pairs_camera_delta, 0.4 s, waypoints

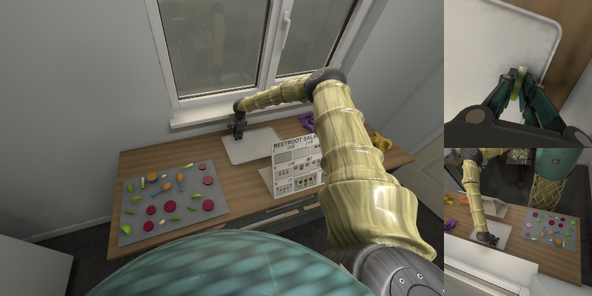R 106 -77 1134, 0 67 74, -28 -71 65, 17. Base. Head -15 48. Camera 816, 0 -67 -74

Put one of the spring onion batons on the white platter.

position x=-1 y=+0 z=-1 rotation rx=+0.0 ry=-0.1 rz=+0.0 grip=+9 | base forward=+0 left=+0 turn_left=+0.0
